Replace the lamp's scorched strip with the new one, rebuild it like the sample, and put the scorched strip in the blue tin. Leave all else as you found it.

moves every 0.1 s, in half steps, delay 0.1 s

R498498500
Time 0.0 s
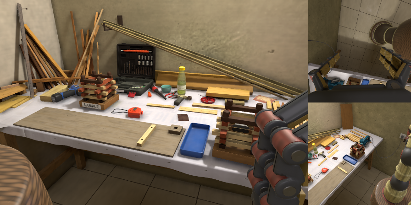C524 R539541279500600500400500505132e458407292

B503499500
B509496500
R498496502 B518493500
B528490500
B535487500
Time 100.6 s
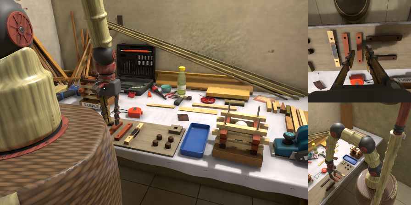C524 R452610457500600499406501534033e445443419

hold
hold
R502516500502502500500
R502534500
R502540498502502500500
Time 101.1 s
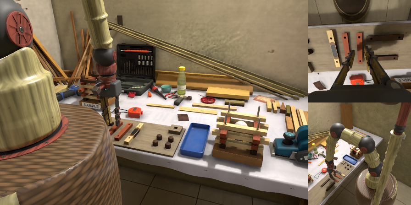C524 R453614457500600499406500535033e446447421

R502530502
R500516496
hold
hold
R502496498500500500467
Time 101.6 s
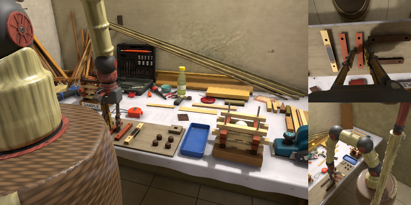C524 R453619457500600500407500536033e446450423

hold
hold
hold
hold
hold
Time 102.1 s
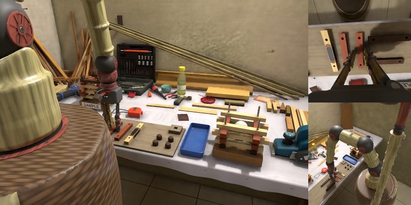C524 R453619457500600500407500536024e446450423

hold
hold
hold
hold
hold
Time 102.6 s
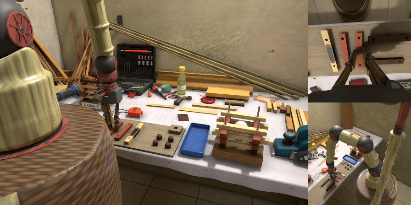C524 R453619457500600500407500536019e446450423

hold
R500486498
R500470498
R504442496
R512418493
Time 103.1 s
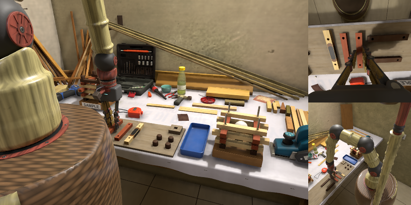C524 R453613457500600500407500536019e446445420

R529402488
R547400483
R565406478
R575414475498502500500
R583418475
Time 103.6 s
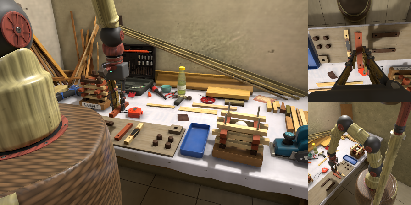C524 R466588453500600501407499536019e451427403

R587424473
R592434470
R598448466498502498500
R604468466
R608488463500502498500
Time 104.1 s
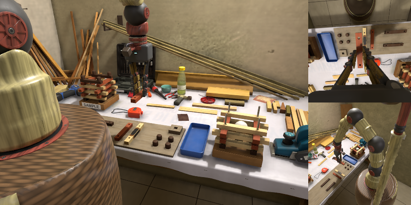C524 R490574445499600501407499537019e460420390

R610498463
R612498463500502498500
R610496463498502498500
R610498463498502498500
R608498461
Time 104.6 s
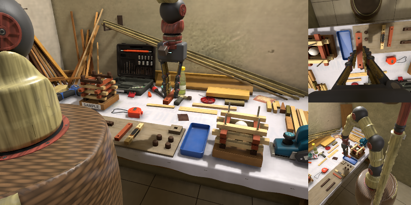C524 R516573437499600500408499538019e471422387

R608498461500502498500
R608496463
R608498463500502498500
R610498463
R610498463
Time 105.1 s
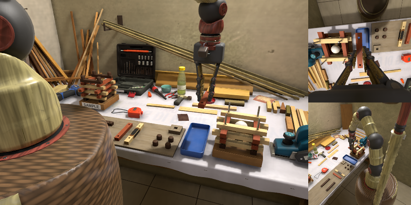C524 R548573426499600501408499540019e489429383

R608498463
R606498464
R600498464
R592500466500502498500
R575506473
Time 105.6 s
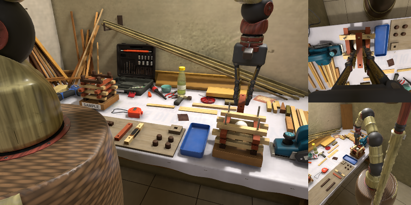C524 R576574417499600501408498540019e504438379

R557512479
R533510486
R516504493
R506498496
hold
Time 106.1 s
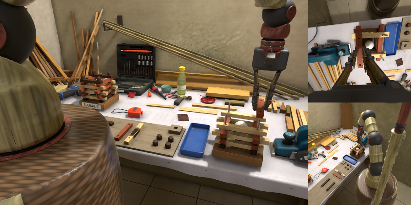C524 R585577414499600501409499540019e510443379

hold
hold
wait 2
R494494498
hold
hold
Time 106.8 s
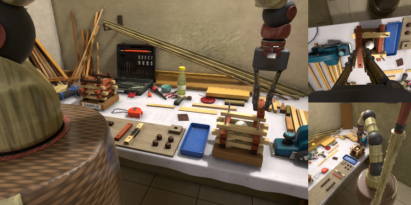C524 R585577414499600501409499541019e510443378

hold
hold
R498500498
R498504498498498498500
R498508498
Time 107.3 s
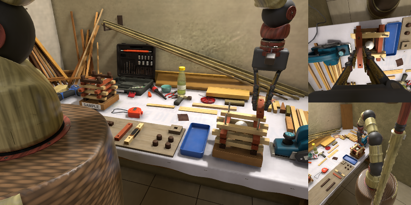C524 R585577414500600500408500540019e510443379

R496506498
R496506498
R498506498
hold
hold
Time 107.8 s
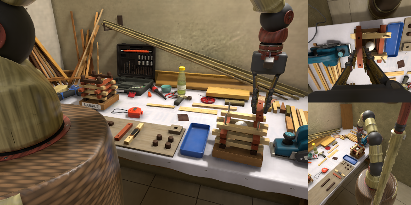C524 R585580414500600499408500540019e510444379

hold
hold
R496508498
R498522498
R498532498
R498532498
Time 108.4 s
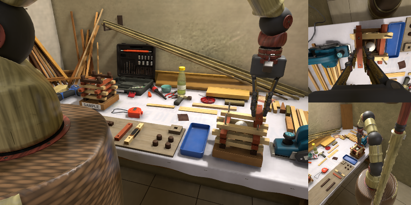C524 R585583414500600499408500540019e511446380

R496526498
R498514498
R498504498
hold
hold
